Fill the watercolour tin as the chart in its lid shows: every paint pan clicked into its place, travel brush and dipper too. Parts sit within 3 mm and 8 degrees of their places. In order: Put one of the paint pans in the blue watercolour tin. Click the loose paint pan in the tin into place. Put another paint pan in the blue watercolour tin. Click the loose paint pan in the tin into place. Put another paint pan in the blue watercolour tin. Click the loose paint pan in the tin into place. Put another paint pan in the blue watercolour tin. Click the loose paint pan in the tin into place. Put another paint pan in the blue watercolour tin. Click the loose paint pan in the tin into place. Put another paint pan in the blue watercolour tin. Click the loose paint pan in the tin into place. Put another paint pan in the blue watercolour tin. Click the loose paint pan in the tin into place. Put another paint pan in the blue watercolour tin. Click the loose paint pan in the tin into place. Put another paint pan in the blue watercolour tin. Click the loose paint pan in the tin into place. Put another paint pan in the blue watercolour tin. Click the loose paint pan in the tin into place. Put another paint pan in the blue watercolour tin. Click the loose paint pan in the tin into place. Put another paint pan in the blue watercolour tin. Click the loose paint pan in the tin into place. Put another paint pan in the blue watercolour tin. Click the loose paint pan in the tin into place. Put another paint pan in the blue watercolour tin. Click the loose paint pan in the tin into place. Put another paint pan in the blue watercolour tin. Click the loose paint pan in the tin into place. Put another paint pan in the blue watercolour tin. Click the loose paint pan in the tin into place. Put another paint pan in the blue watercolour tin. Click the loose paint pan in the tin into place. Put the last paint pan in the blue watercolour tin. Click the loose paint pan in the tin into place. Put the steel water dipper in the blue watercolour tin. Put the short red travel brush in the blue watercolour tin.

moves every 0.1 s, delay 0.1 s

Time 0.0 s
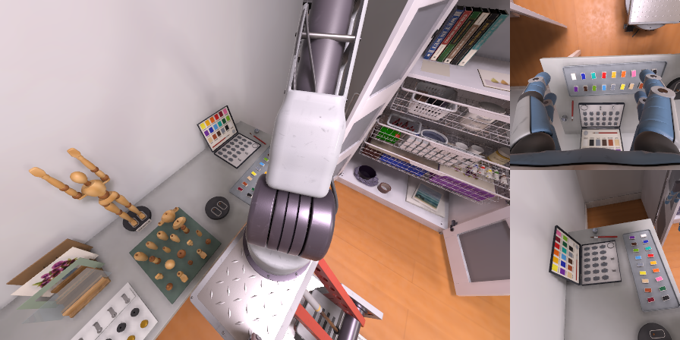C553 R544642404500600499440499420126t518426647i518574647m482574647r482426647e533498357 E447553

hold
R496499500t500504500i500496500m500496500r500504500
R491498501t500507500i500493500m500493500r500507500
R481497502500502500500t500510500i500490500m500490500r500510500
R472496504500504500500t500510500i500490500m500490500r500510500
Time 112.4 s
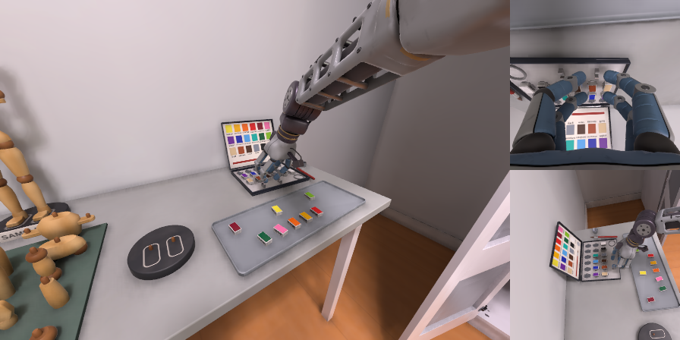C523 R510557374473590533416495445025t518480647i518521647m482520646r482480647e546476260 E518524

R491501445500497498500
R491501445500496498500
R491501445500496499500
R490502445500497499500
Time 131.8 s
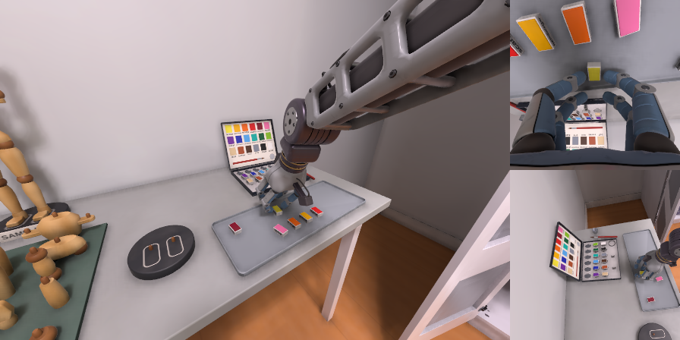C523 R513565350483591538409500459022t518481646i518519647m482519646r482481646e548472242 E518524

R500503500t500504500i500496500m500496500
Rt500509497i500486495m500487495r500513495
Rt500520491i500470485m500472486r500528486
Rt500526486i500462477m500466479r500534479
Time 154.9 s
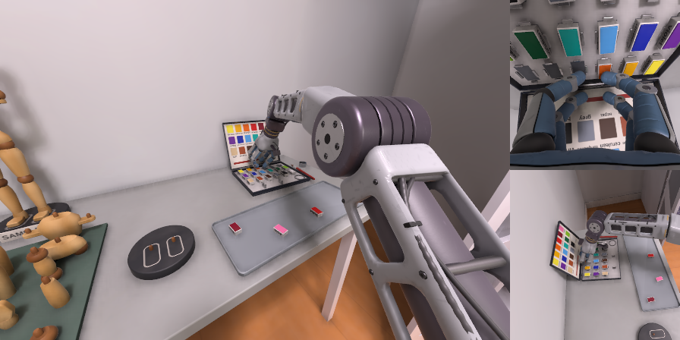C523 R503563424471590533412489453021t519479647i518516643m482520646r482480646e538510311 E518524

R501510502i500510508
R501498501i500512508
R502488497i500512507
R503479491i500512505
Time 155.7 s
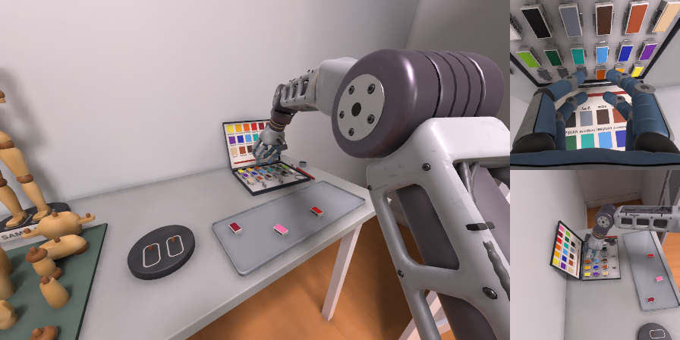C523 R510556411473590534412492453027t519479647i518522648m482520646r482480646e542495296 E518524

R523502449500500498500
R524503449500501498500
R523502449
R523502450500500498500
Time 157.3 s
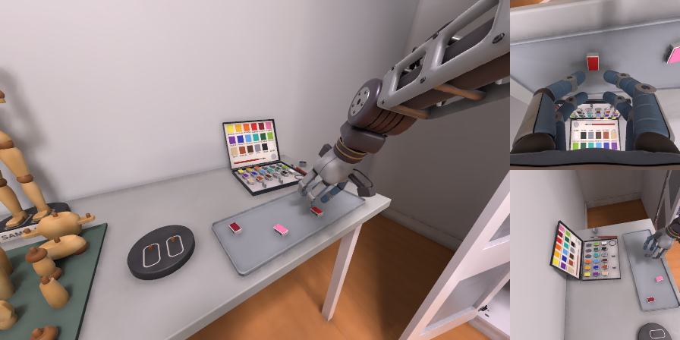C523 R540558349480591537411500454026t519479647i518521647m482520646r482480646e552471236 E518524

R500507501
R501515502500499500500
R501518502
R501515500t500503499i500498500m500499500r500501500
R501511500t500506499i500495500m500496500r500505500
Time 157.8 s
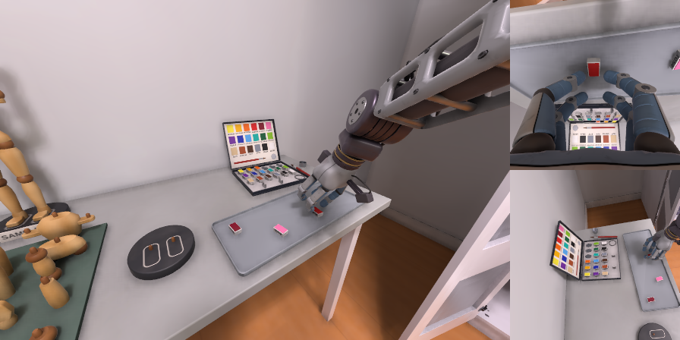C523 R540564349480591537412500453025t519480647i518520647m482520646r482480646e552472238 E518524

R500508500t500506500
Ri500496500m500496500
Rt500505498i500491497m500492497r500508497
Rt500516492i500475488m500477489r500523488
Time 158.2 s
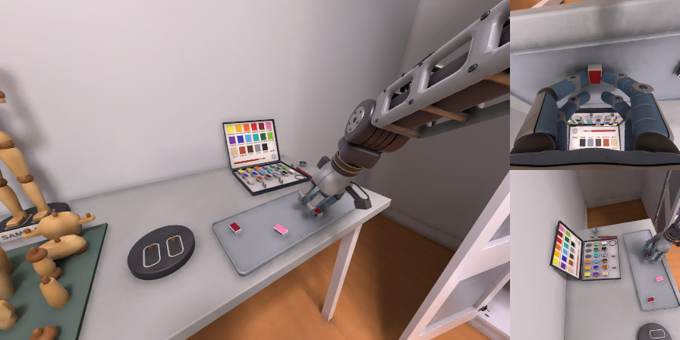C523 R540566349480591537412500453016t518485647i518517647m482515646r482486646e552472239 E518524

Rt500523487i500465480m500469482r500532481
Rt500519490i500471485m500479489r500521488
R500497500t500518492i500473488m500484493r500516493
R500489500t500517492m500485493r500515493
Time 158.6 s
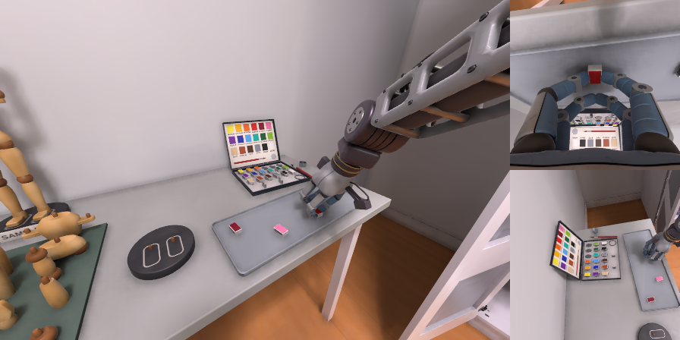C523 R540566349480591537412500453013t518486645i518515645m482506642r482495641e552472239 E518524

R498480505t500514494i500477490m500489495r500512495
R495474513t500508497i500486495m500497499r500503499
R489478526t500505499i500491497m500501501r500499501
R483488539t500505499i500492498m500502501r500498501
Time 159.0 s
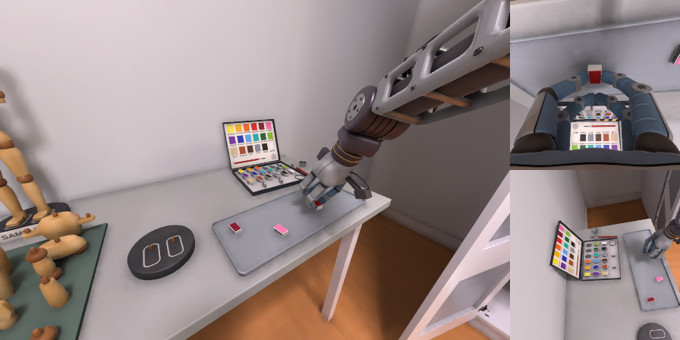C523 R539558353480591537412500453014t518485646i518515646m482507643r482495643e552472241 E518524

R480498548t500505499i500493498m500502501r500498501
R479502551t500504498i500495498m500503501r500497501
R479502551
R479502550i500495499m500503501r500497501
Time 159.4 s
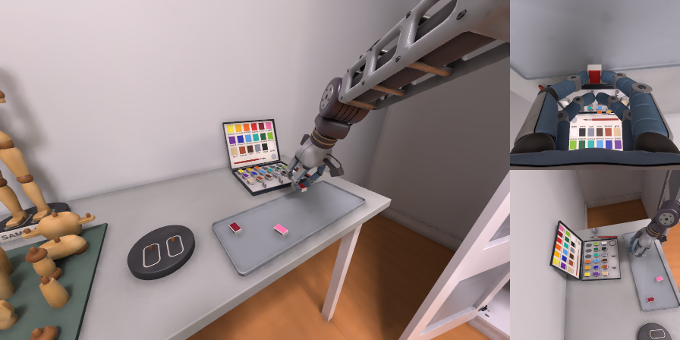C523 R529557374480591537412500453015t518485646i518516646m482510644r482491644e549476260 E518524

R479502550
R479502550t500505499i500493498m500499500r500501500
R479502550501499500500t500506498i500490496m500496498r500504498
R479502550t500507498i500488496m500495498r500506498
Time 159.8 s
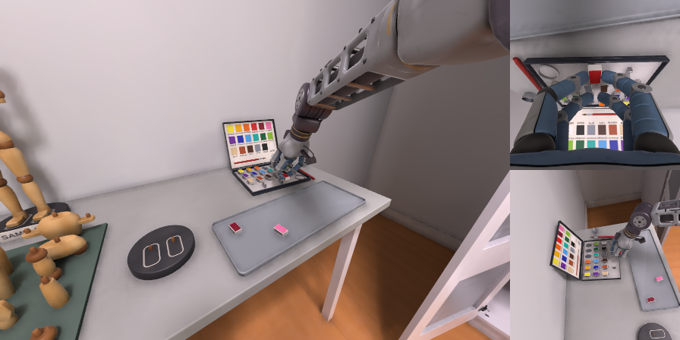C523 R521557394480591537412500453015t518485646i518516647m482510644r482491644e545484279 E518524

R479502550t500507497m500496498
R479502550t500505498i500491497m500500501r500499500
R481502548t500504499i500494498m500503501r500497501
R482502543
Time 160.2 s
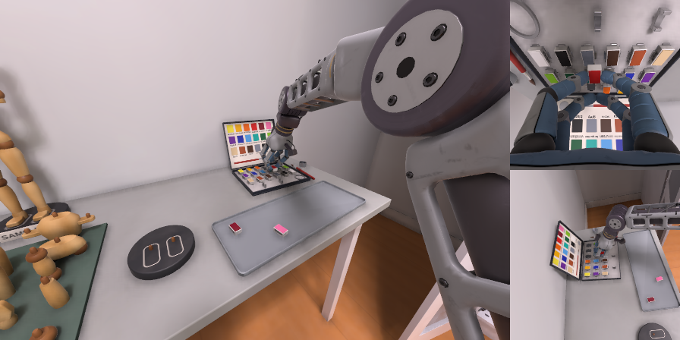C523 R513558412480591536412500452015t518485646i518515647m482508644r482493644e540497298 E518524

R486501535r500498501
R489500526t500504499i500496499m500502501r500498501
R494500516
R497500507
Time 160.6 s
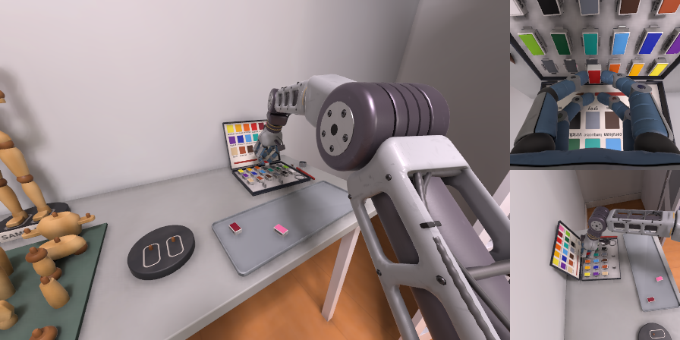C523 R507559426480591537412500452016t518484647i518516647m482511645r482490645e537509310 E518524

Rt500503498i500495498m500501500r500499500
Ri500496498m500502500r500498500
Rt500502499i500497499r500497501
R500501500t500504499i500495498m500499500r500499500
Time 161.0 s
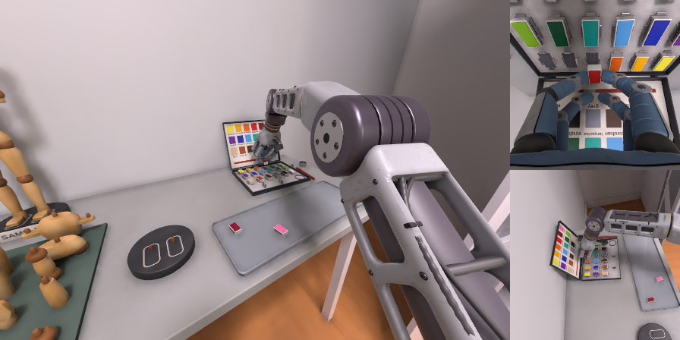C523 R507559426480591537412500452016t518484646i518516647m482513645r482488645e537509310 E518524

R502507500t500506498i500491497m500496499r500504499
R503513500500501500500t500507498m500495499r500506498
R503514500i500490497
R501510500t500505499i500493498r500501500
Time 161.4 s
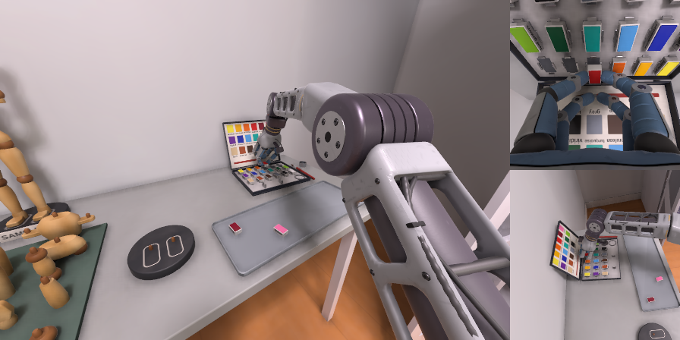C523 R508563426480591537412500453015t518485646i518516647m482509644r482493644e537509310 E518524

R501507500t500501499i500498499m500501500r500498500
R500504500t500499500i500501500m500503501r500497501
R500502500r500497501
Rt500499500i500501500m500503501r500497501
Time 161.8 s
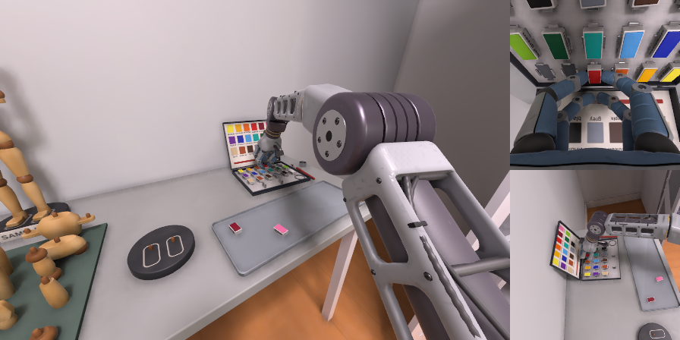C523 R508564426480591537412500453017t518483647i518516647m482510645r482491644e537509310 E518524

R500499500i500502500m500503500r500497500
R500496500t500497499i500504500m500504500r500496500
R500491500t500497499i500506500m500504500r500496500
R502487501500500501500i500503500m500504500r500495501
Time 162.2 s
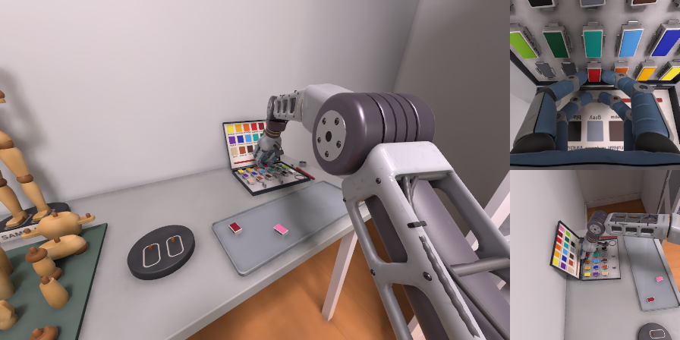C523 R508562426480591537412500453024t518480646i518520647m482515645r482486645e537509310 E518524

R511490505498500505500t500499500m500504501r500495501
R519496509496500508500m500504501r500495501
R516506509t500500501r500496501
R506511504499500503500m500503501r500497501
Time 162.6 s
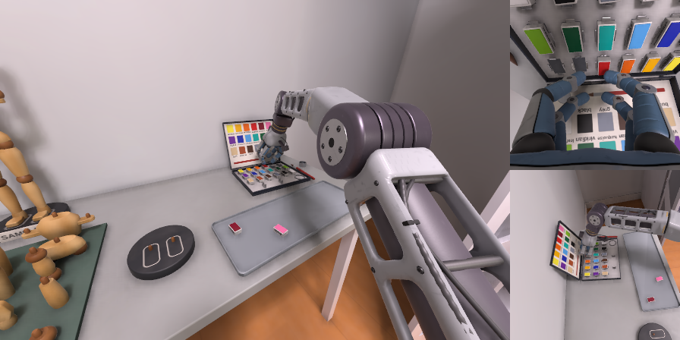C523 R513561429474590534412492453026t518480646i518521647m482518646r482481646e541513314 E518524

R499518501
R498520500
R498521501
hold
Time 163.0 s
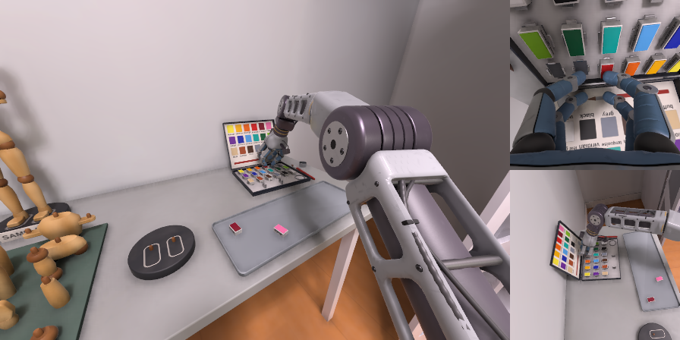C523 R512563429472590534412490454023t518480647i518518643m482520647r482480646e542513314 E518524

Ri500503505
Ri500504506
hold
R501511501i500505507
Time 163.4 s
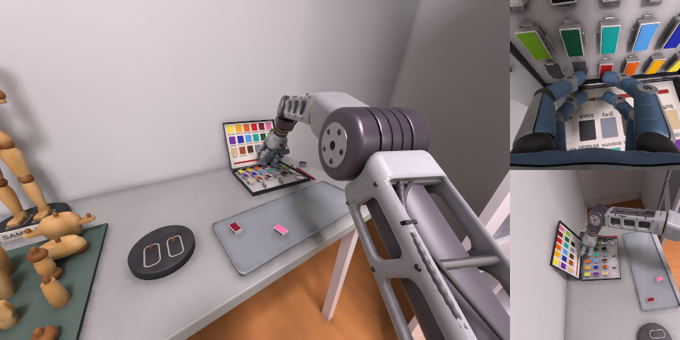C523 R512563429472590534412490454023t518480647i518518643m482520647r482480646e542513314 E518524

R501500501
R500489497500500498500i500506506
R497480491i500506504
R492477477501499499500i500502500
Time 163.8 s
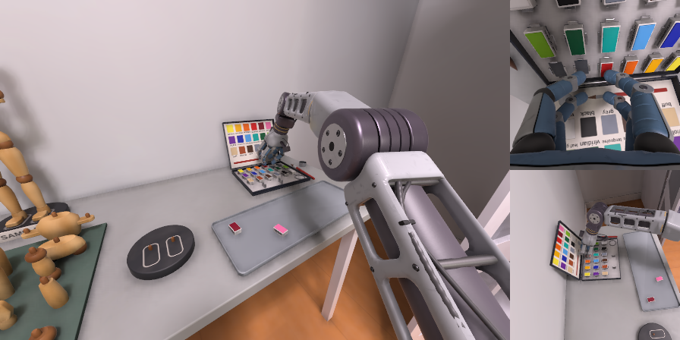C523 R512559427473590533412490454028t518480647i518523650m482520647r482480646e541512313 E518524

R487487460501498499500i500498497
R483496447501497499500i500497497
R483500443501497499500
R483502443500497498500i500499499
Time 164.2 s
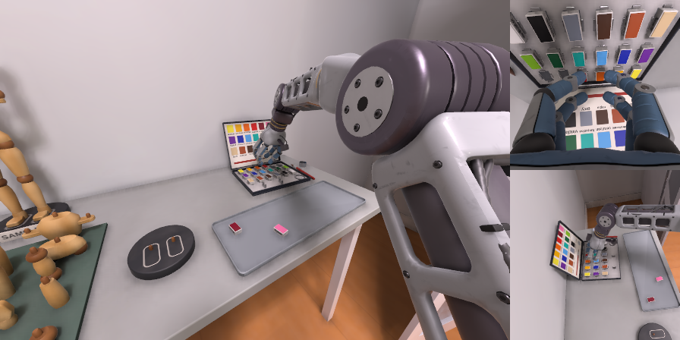C523 R507556408473590534413492451025t518480647i518521647m482520647r482480646e540494294 E518524

R483502443500498498500
R483502443500497498500
R483502444500497499500
R483502444500497499500
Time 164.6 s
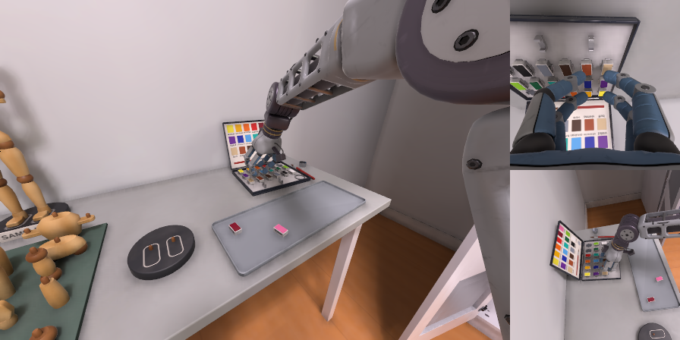C523 R500556385474590534415495448025t518480647i518520647m482520647r482480646e540482274 E518524

R483502444500497499500
R483501443500497499500
R483502444500497499500
R483501444500497499500
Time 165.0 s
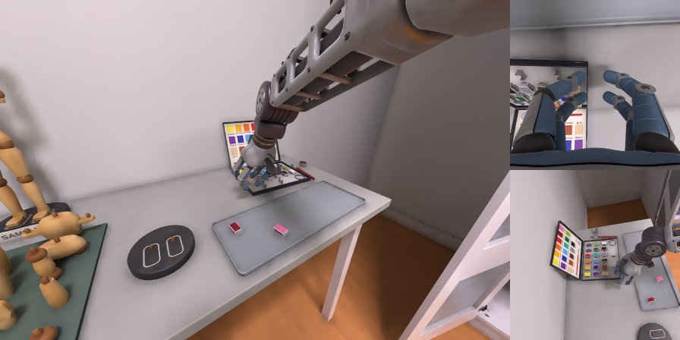C523 R493557362474590534417497444025t518480647i518520647m482520647r482480646e542475256 E518524

R483502444500497499500
R483502446500497499500
R485501451500497499500
R488501460500497499500
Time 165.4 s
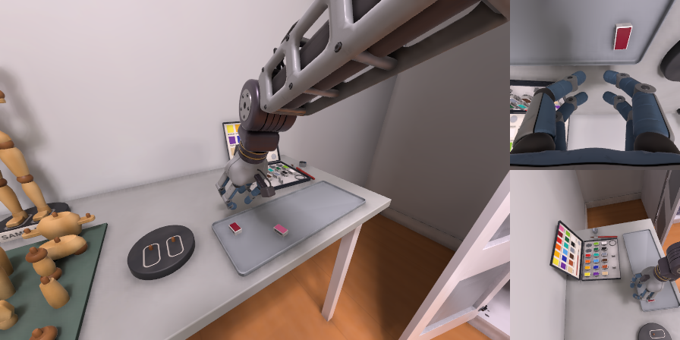C523 R487558338474590534419499441025t518480647i518520647m482520647r482480646e546472240 E518524

R491501470500497499500
R494501481500498499500
hold
hold
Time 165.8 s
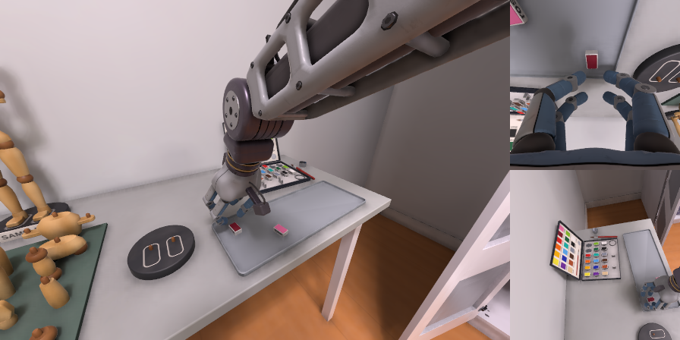C523 R485558332474590534421500439025t518480647i518520647m482520647r482480646e549471235 E518524

hold
hold
R502508501
R504516501
R504519501
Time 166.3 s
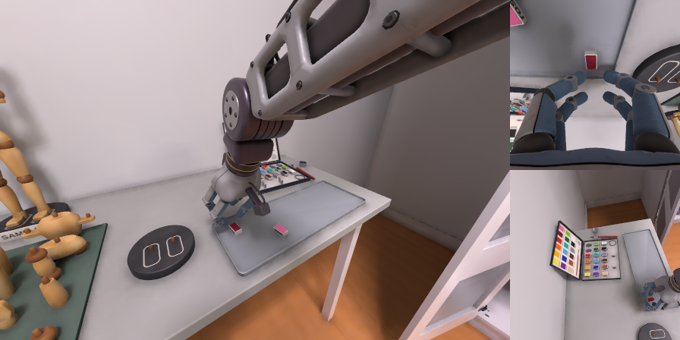C523 R485561332474591534421500439025t518480647i518520647m482520647r482480646e548472236 E518524

R502515501t500502500i500498500m500498500r500501500
R501510500t500506500i500495500m500495500r500505500
R500507500i500495500
Rt500501500i500499500m500499500r500501500
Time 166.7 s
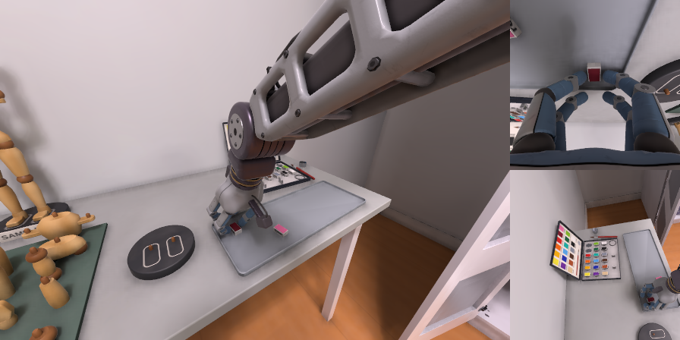C523 R486565332474591534421500439019t518483647i518518647m482518647r482482646e548472237 E518524

R500502500t500507497i500489496m500490496r500509496
Rt500514494i500480492m500481492r500518492
Rt500517492i500477489m500478489r500521490
Ri500477489m500484492
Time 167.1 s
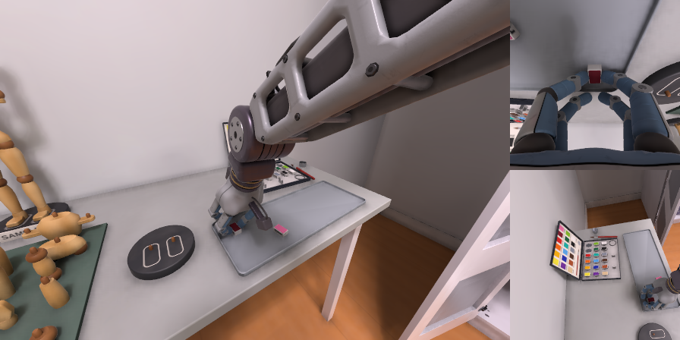C523 R486566332474590534421500439014t518485646i518515646m482506642r482493642e548472237 E518524

R500497500t500514494i500480491m500491496r500509496
R500488500t500512495i500482492m500493497r500508497
R502479506t500510497i500485495m500496499r500504499
R505473516500501500500t500505498i500492497m500502501r500498501
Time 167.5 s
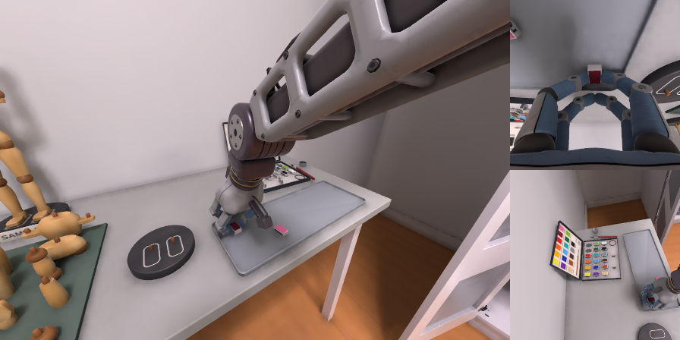C523 R486563332474591534421500439014t518486646i518515646m482506642r482494642e548472236 E518524

R510478530500502500500t500504499i500494499m500504502r500496502
R514489544500503500500i500495499m500504502r500496502
R517499554500503500500t500504499i500496499m500504502r500496502
R518502557500503500500t500503499m500503501
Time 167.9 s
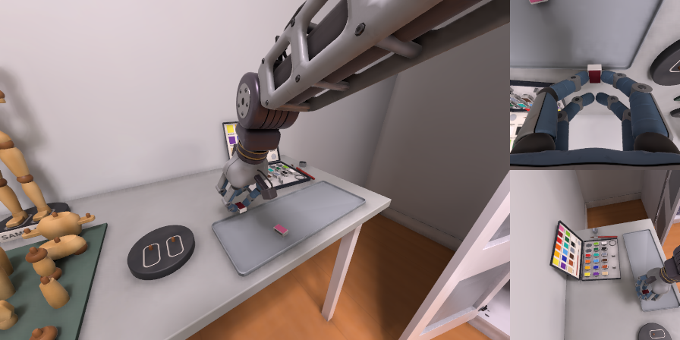C523 R490556346475591534419499441015t518485647i518516647m482509644r482490644e545473245 E518524

R519502556
R519502556501503500500
R518502556r500499500
R518502556500503500500
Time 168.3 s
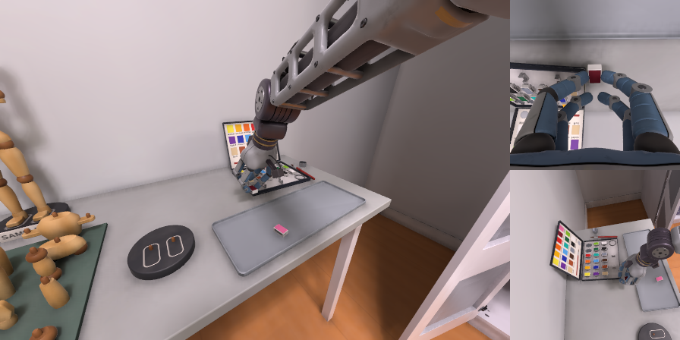C523 R498557369476591535417499444016t518485647i518516647m482512645r482488645e541477263 E518524

R518502556500503499500
R518502556501503499500
R518501555501502500500
R518501555501502500500
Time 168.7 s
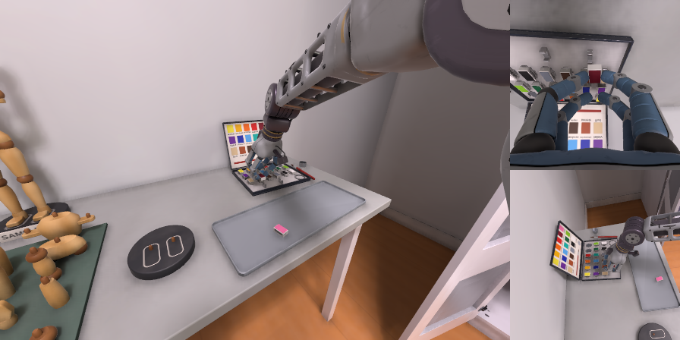C523 R505557395478591535415500447016t518485647i518516647m482512645r482488645e540485282 E518524

R518502556501503500500i500495498
R518502556501503500500i500496498
R517502553500503500500i500495498r500501500
R516501548500503500500t500505498i500493498m500498499r500502499
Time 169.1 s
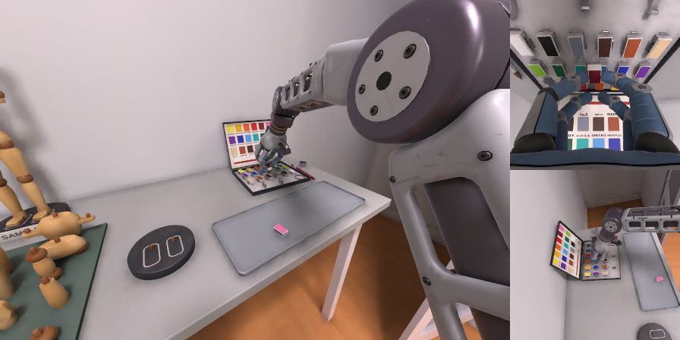C523 R512558415479591536413500450016t518485647i518516646m482512645r482488645e541500301 E518524

R512501539501503500500t500506497i500491497m500496498r500504498
R510501529t500507497i500490496m500495498r500505498
R505500518501502500500t500508497i500488496m500494498r500506498
R502500508t500507498i500489496m500497499r500503499
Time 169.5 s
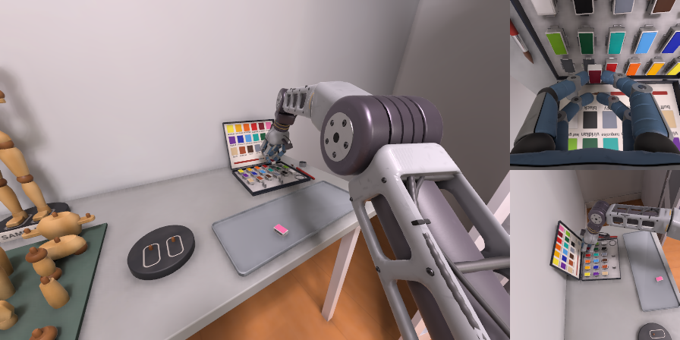C523 R516559429480591537412500453015t518485646i518516646m482508643r482492643e541513314 E518524

Rt500504499i500494498m500503501r500497501
R500500500
Rt500503498i500495498m500504501r500496501
R500501500t500503499i500496499m500503501r500497501
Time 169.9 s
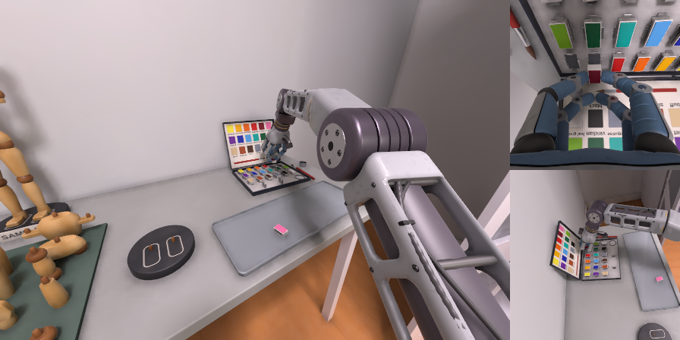C523 R517559430480591537411500454015t518485647i518516646m482509644r482490644e541513314 E518524

R500507500
R500513500t500506498i500492497m500498499r500502499
R500514500t500507498i500491497m500496499r500504499
R500510500t500505498i500493498m500497499r500503499
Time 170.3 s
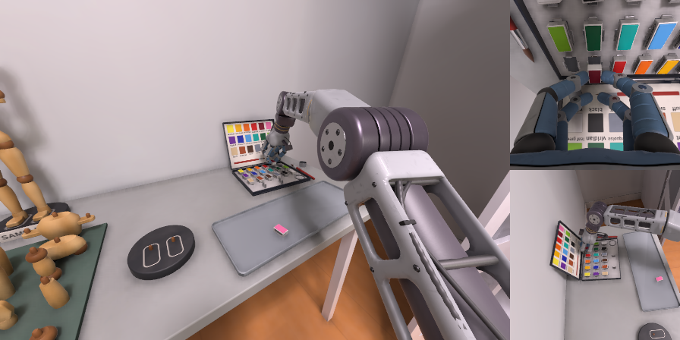C523 R517562430480591537411500454015t518485646i518516646m482510644r482489644e541513314 E518524

R500506500t500501499i500498499m500501500r500499500
R500505500t500499500i500501500m500503501r500497501
Rt500499500m500504501r500496501
Rt500499500i500501500m500503501r500497501
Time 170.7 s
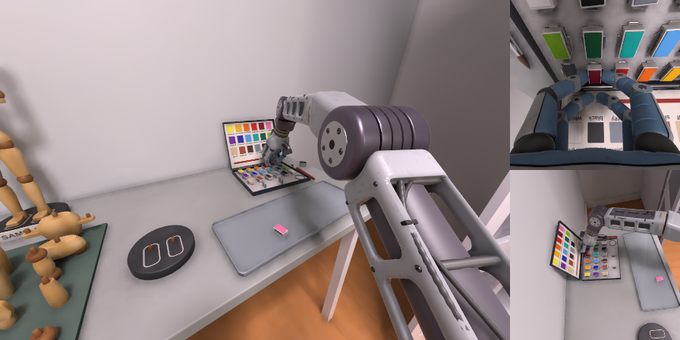C523 R517565430480591537411500454017t518483647i518516646m482511644r482489644e541513313 E518524

Rt500499500i500502500m500503500r500497500
Rt500497500i500505500m500504500r500496500
R500498500
R500496500i500506501
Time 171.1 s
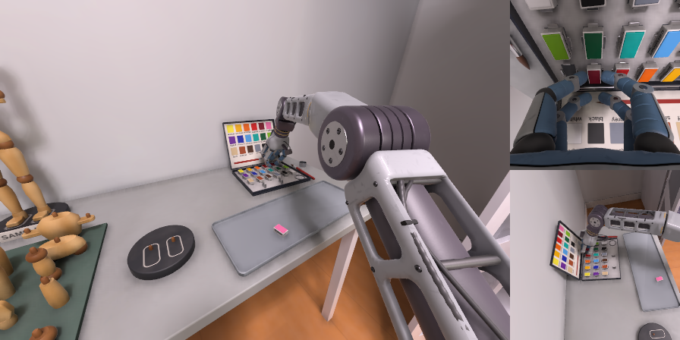C523 R517565431480591537411500454020t518481647i518517645m482514644r482486644e541513314 E518524

R499490500i500506501
R501487501500500501500i500502501
R510490505498500504500i500499500m500503501r500498501
R519497510496500508500m500504502r500497502
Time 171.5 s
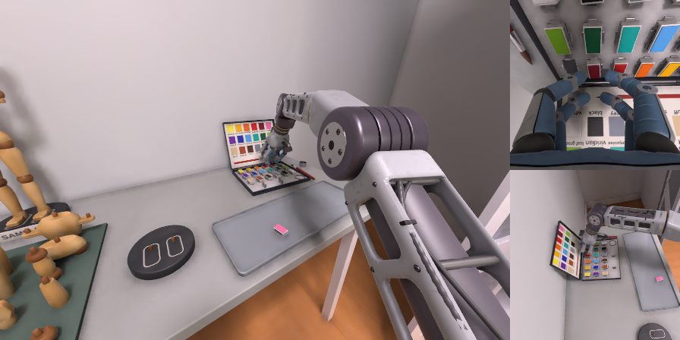C523 R518560431478591537411498454026t518480647i518522647m482516645r482484645e542514315 E518524

R517507508m500504502r500496502
R507512503499500503500m500503501
R499517500
R498521501
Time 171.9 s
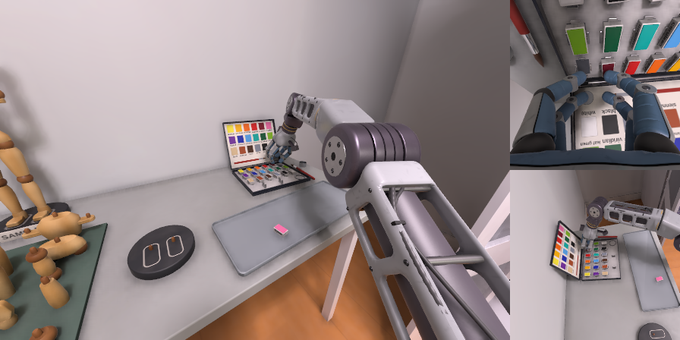C523 R521562433473590534412491454025t518480647i518520646m482520646r482481646e545518318 E518524

R498521501
Ri500501504
Ri500503505
R502518502i500504506
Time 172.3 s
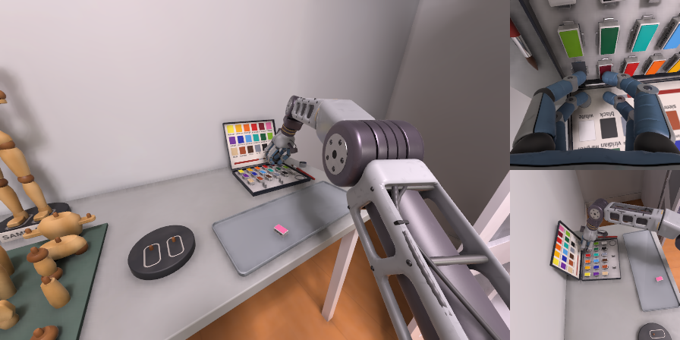C523 R521563433472590534412490454022t518480647i518518642m482520646r482480646e545518318 E518524

Ri500505507
Ri500505507
Ri500506507
R501515502i500506507
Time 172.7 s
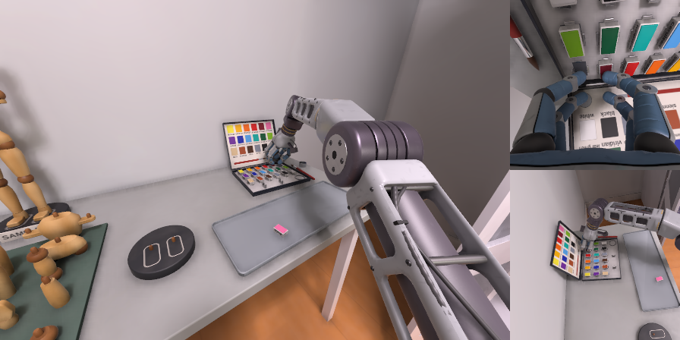C523 R521563433472590534412490454023t518480647i518519644m482520646r482480646e546518318 E518524

R501504503i500506507
R500492500i500507506
R499482493
R496477482501499499500i500503501
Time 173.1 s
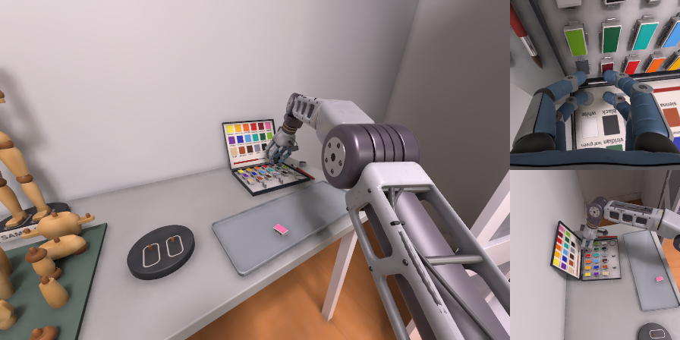C523 R521560432473590533412490454029t518480647i518525651m482520646r482480646e545518318 E518524

R496484469501498499500i500497497
R496495458501497499500i500496496
R496499449501496499500
R495502444500496499500i500499498r500499500
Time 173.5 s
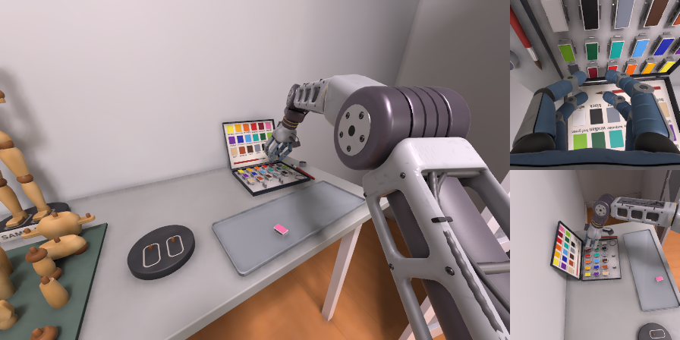C523 R520555419473590534413492451025t518480647i518521648m482520646r482480646e546499301 E518524

R494502441500496498500
R493503440500496498500
R493503439500495499500
R494503439500495499500
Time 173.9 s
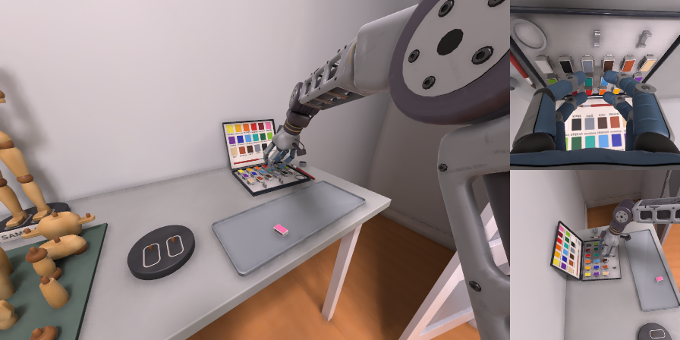C523 R517556392472590533416494446025t518480647i518521647m482520646r482479647e546483279 E518524

R495502440500495499500
R494502440500495498500
R494502440499496498500
R494501440500496499500
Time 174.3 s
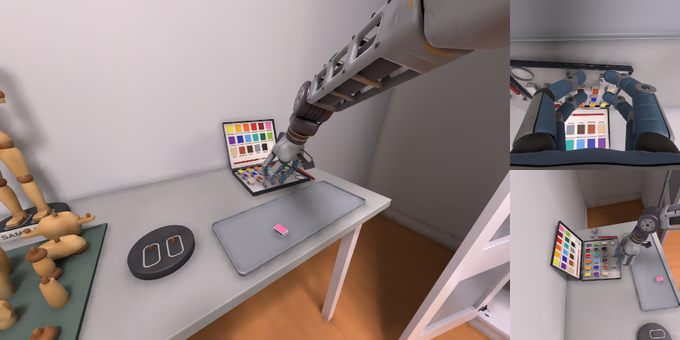C523 R515557371472590533420496441025t518480647i518521647m482520646r482479647e547475257 E518524

R494502441500495499500
R494502441500495499500
R494502445500495499500
R495501449500496499500
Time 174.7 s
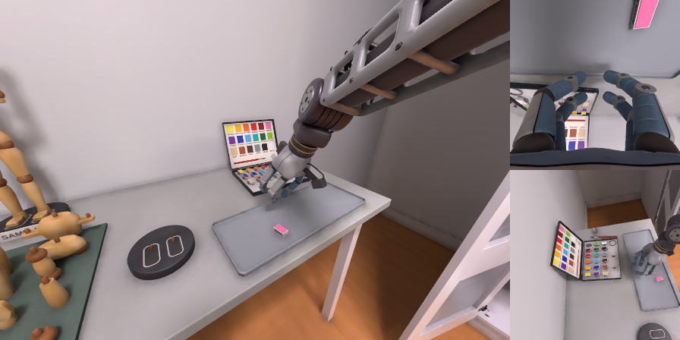C523 R513558347471590532423498436025t518480647i518521647m482520646r482479647e550472236 E518524

R496501459500496499500
R496500470500495499500
R498501483
hold
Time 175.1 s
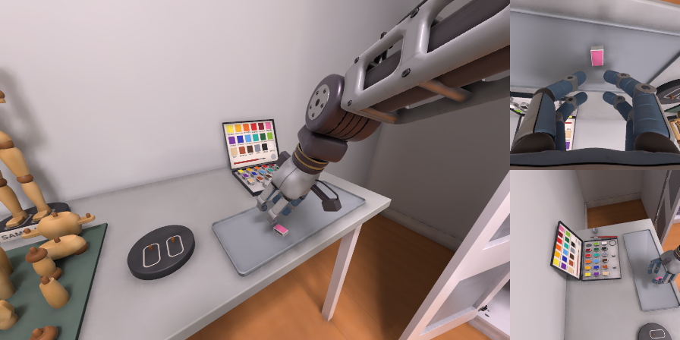C523 R512558331470590531427500431025t518480647i518521647m482520646r482479647e553472224 E518524

hold
hold
R501508501
R503516501
